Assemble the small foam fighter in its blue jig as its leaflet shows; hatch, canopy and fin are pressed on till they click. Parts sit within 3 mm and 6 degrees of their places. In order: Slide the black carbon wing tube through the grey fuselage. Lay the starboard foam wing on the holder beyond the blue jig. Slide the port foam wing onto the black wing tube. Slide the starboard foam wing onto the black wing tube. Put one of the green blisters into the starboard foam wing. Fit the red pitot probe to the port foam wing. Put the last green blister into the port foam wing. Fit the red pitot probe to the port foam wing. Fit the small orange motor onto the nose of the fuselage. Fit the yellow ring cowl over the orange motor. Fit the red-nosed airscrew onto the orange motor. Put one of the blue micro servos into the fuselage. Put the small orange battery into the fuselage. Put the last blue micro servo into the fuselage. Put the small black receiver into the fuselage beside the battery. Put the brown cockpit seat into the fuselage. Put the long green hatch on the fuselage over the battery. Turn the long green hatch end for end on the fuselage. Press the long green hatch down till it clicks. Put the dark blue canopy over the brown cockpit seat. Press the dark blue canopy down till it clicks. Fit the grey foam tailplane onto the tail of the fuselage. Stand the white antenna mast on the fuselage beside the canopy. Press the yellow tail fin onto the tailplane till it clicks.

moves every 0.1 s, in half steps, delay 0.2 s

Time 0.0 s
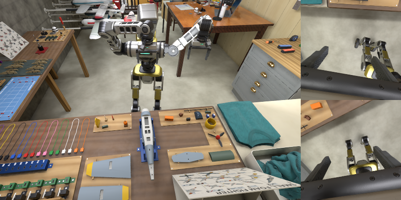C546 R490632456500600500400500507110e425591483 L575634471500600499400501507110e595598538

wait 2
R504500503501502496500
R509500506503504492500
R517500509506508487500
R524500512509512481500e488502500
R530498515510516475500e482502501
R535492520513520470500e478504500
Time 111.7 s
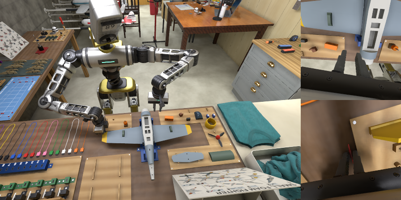C546 R419715373500600500492500600012e349657389 L506673389500600500400500505023e555614442

hold
R500500500500500500497
hold
hold
hold
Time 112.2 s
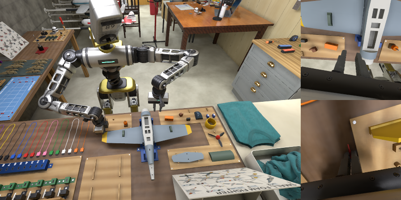C546 R419715373500600500492500600005e349657389 L506673389500600500400500505023e555614442

hold
R500500500500500500505
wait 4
R498486503
R499470506
R500452512e494478490
R500442516500496500500e495472488
R502444517500484500500
R504454516500472500500
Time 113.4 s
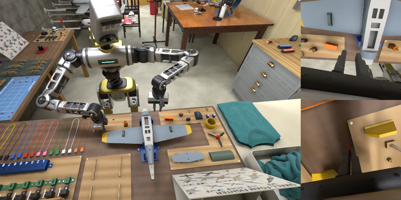C546 R419706375500600500491500600005e348653388 L506672389500600500400500505023e555614442

R509472512502464501500
R509486508502462501500
R510496506500462500500
R509498505500462500500
R510498503500462500500
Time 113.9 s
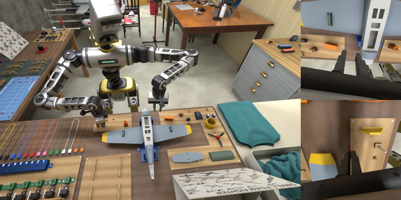C546 R421699378500600500460500592005e349649385 L506673389500600500400500505023e555614442

R510498503500464500500
R509498505500464500500
R509500505500462500500
R510500506500462500500
R510498503500462500500e510488492
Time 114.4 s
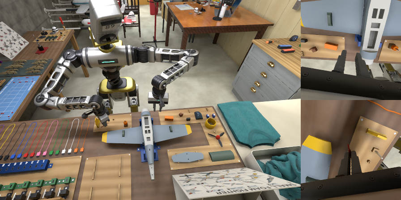C546 R424699380500600500428500570005e351648384 L506673389500600500400500505023e555614442

R510498503500462500500e507486492
R509498505500462500500
R509498505500464500500
R510498503500464500500
R510498503500462500500
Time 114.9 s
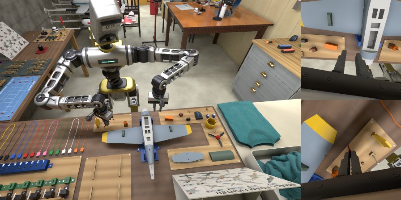C546 R426698381500600500410500544005e354646382 L506673389500600500400500505023e555614442

R509498505500462500500
R509498505500462500500
R510498503500462500500
R510500503500464500500
R509502501500466500500
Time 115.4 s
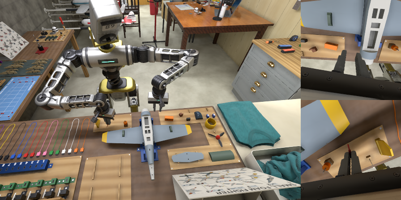C546 R428698382500600500400500509005e356644381 L506673389500600500400500505023e555614442

R509510489500474500500
R507518476500484500500
R504516481500492500500
R502506492
hold
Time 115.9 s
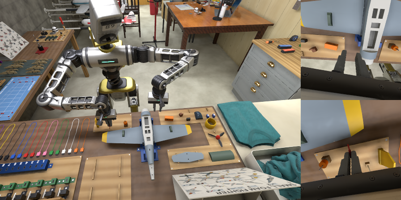C546 R430700379500600500401500488005e358644381 L506673389500600500400500505023e555614442

hold
R515498502
R531498502
R535498500
R528500496
R515500495501500498500
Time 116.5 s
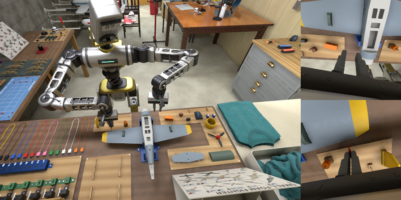C546 R435700379500600500401500488005e363645380 L506673389500600500400500505023e555614442

hold
hold
hold
hold
R501502498499500502500
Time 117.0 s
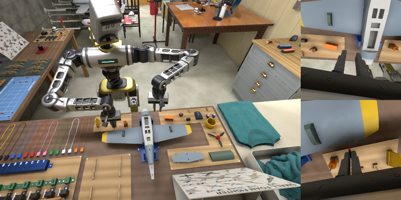C546 R437700378501600500401501488005e365645380 L506673389500600500400500505023e555614442

R500502496
R500500496e502492497
R500498496
R501500494
R501500494
R500500496
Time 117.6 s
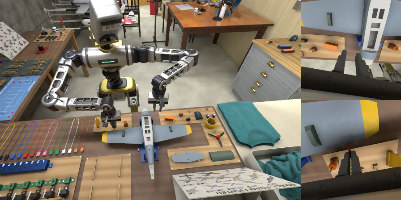C546 R438700377500600500401500488005e366644379 L506673389500600500400500505023e555614442

R500500496
hold
R500500500
hold
hold
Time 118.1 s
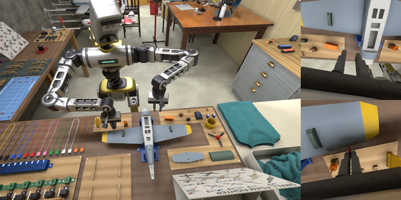C546 R438700376500600500401500488005e366644379 L506673389500600500400500505023e555614442

R499500497
R501500494
R501500491
R501500494
R501500494
R501500494
hold
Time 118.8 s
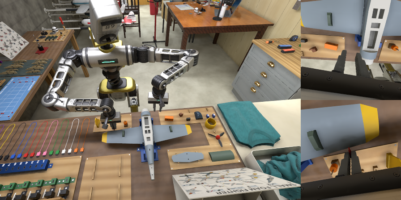C546 R438700375500600500401500488005e366644379 L506673389500600500400500505023e555614442

hold
hold
R500500500502498501513
hold
R500500500500500500500
hold
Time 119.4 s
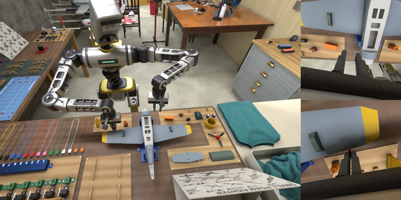C546 R438700374499600500401500487018e366644379 L506673389500600500400500505023e555614442

R500500500
hold
R502484501503500499503
R505458503504500500500
R516450509513500501505
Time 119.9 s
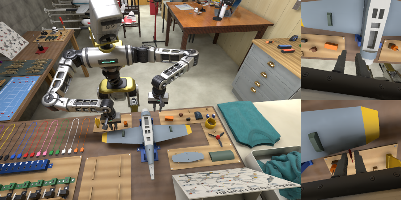C546 R438699374500600501401500488021e366643379 L506673389500600500400500505023e555614442

R529466517527500504500
R539484520536500505506
R542494522539500504500
R541498524539500504505
R541500524537500503500
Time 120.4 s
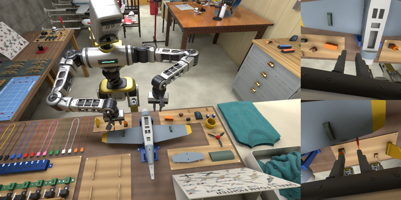C546 R446691378497597526401500488032e377642378 L506673389500600500400500505023e555614442

R535512520532500505503
R524530514523500504500
R514534508513500501500
hold
hold
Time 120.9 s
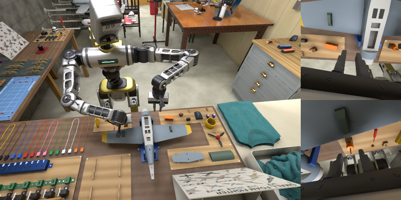C546 R454696383494586550401500488040e390646381 L506673389500600500400500505023e555614442

R500500500
hold
R500508504
R497520512497502501500
R498530520
R498534520
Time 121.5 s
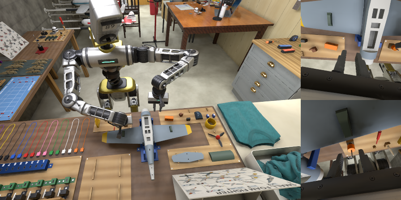C546 R454698384494587550401500488040e389648382 L506673389500600500400500505023e555614442

R498532520
R497532517e494512503
R497524512
hold
hold
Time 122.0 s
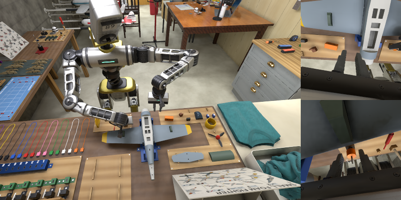C546 R453706389494587549401500489040e388652383 L506673389500600500400500505023e555614442

R500500500500500500460
hold
hold
hold
hold
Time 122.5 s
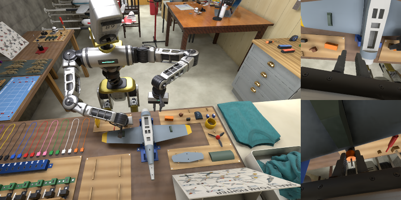C546 R453707389494587549401500489023e388652383 L506673389500600500400500505023e555614442

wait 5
R500488500
R500474500
R500468500
R500466500
R494454499
R479444497
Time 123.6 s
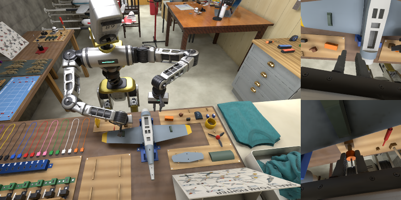C546 R453702389494587549401500489023e387650382 L506673389500600500400500505023e555614442

R449450491
R420460486e424470483
R406466482e410458484
R405468484
R405470484e414468501
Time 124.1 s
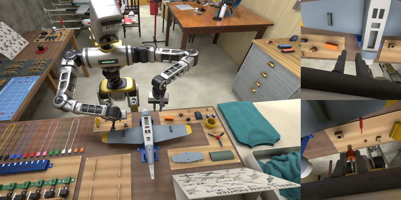C546 R440689387495587548401500489023e371642378 L506672389500600500400500505023e555614442

R406468482e414458505
R404468481e416466513
R403468483e420462518
R405468484e421458524
R405468484e428462528
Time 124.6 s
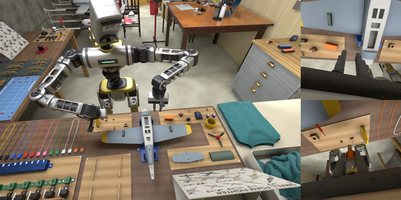C546 R415681382495587549401500489023e348633381 L506672389500600500400500505023e555614442

R405468484e433458531
R406468482e435462536
R406468482e441462537
R408468483e447462539 Le500502500
R414472485e455468538
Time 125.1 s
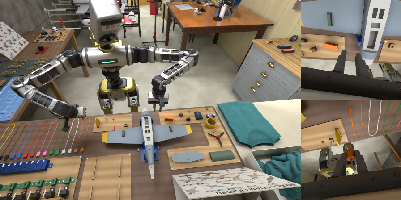C546 R389672378495587549401500489023e329622390 L506672389500600500400500505023e555614442

R428476488e465474533
R457486494e483480518
Re494494506
hold
R501500498
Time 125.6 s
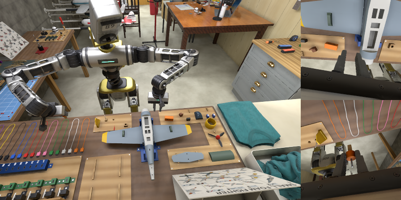C546 R371666375494587549401500489023e321617397 L506673389500600500400500505023e555614442

hold
R500500500 B500500494
B500500484
B500500473
L498500499 B500500462
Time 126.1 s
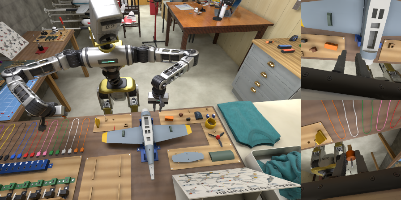C546 R371666375495587549401500490023e320617399 L505673388500600500400500506023e554614439

R497500501 L498500499 B500500452
L498500499 B500500443
B500500436
L498500499 B500500430
B500500425
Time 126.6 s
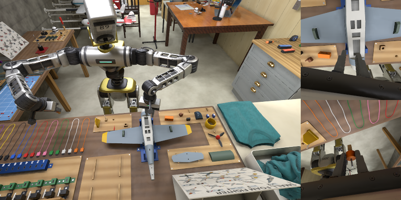C546 R355666387503587549400500507023e309617420 L490673375500600500403500523023e546614415

B500500422
R500500502 B500500421
B500500422
B500500423
B500500427
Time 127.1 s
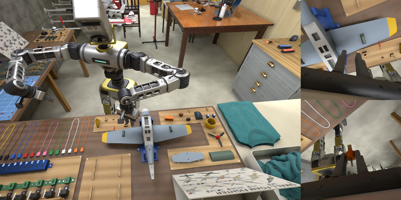C546 R334666411517587546406500535023e300617457 L460673361500600500413500550023e526614383

B500500433
B500500440
B500500447
R500500498 B500500457
B500500467
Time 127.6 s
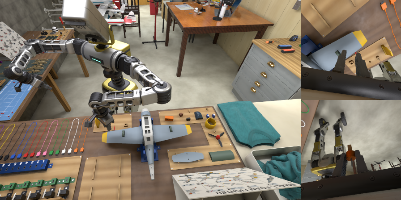C546 R323666436528587540418500558023e300617488 L432673357500600500429500570023e502614362

L502500500 B500500478
B500500489
R501500498 L504500499 B496500498
L502500499 B486500501
B474500500
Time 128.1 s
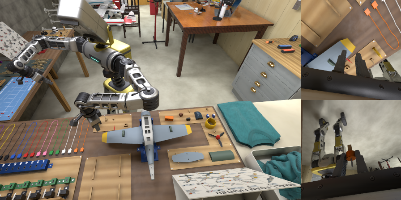C546 R320666446532587538424500565023e302617497 L422673357500600500435500576023e495614358

B462500499
B452500499
B444500500
B438500500
B436500499
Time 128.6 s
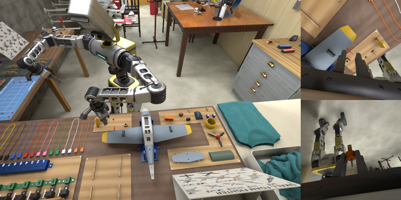C546 R332667460532587538424500565023e316617514 L434673371500600500435500576023e508614374

B436500499
B438500499
B442500500
B449500500
B458500500
